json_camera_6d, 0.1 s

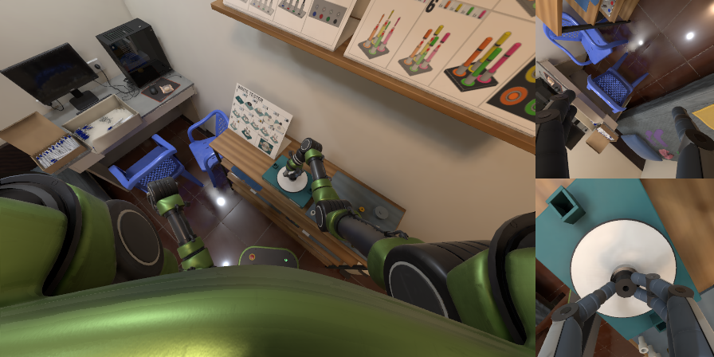R 140 -20 1001, 5 43 90, 94 -32 10, 20, tips 0 -19 145, 12 17 146, -12 18 146. L -436 98 805, -35 -4 94, -13 99 0, 126, tips 0 75 145, 12 -74 147, -12 -74 147. Base. Camera 980, 0 -44 -90
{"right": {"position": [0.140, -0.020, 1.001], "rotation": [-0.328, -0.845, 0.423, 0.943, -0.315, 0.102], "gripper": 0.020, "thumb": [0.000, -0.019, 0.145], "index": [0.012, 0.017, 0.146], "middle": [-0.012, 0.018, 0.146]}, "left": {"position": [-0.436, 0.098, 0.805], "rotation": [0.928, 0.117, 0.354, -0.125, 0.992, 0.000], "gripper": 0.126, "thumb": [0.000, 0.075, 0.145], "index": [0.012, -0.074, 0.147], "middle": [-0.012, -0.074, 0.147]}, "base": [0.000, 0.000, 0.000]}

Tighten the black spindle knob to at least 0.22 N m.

{"right": {"position": [0.141, -0.019, 1.000], "rotation": [0.339, -0.844, 0.414, 0.940, 0.287, -0.185], "gripper": 0.004, "thumb": [0.000, -0.009, 0.142], "index": [0.012, 0.011, 0.144], "middle": [-0.012, 0.011, 0.144]}, "left": {"position": [-0.435, 0.098, 0.804], "rotation": [0.928, 0.117, 0.354, -0.125, 0.992, 0.000], "gripper": 0.126, "thumb": [0.000, 0.075, 0.145], "index": [0.012, -0.074, 0.147], "middle": [-0.012, -0.074, 0.147]}, "base": [0.000, 0.000, 0.000]}
